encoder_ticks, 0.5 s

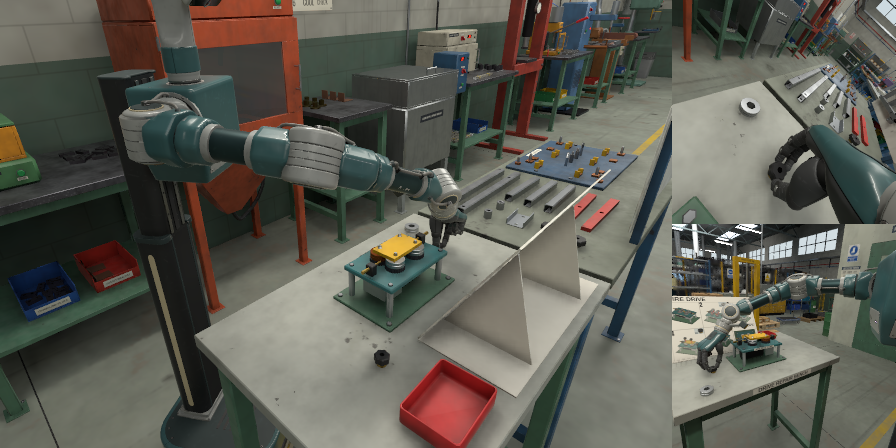R joints 89 11 -117 59 133 -36 -46, 636 85 23, -1 1 -100, 30 95 1, 19, tips 15 28 124, 24 63 126, 6 59 124, -10 43 56, -22 42 51. Torso joints 720. Base. Camera 584 -860 566, -20 86 -46, 98 21 -3
3056,2178,720,2721,3556,1639,1522,19,15,28,124,24,63,126,6,59,124,-10,43,56,-22,42,51,720,0,0,2048

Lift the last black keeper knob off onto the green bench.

3057,2179,722,2722,3554,1636,1524,4,18,44,120,22,51,122,5,56,123,-11,42,56,-22,42,51,720,0,0,2048
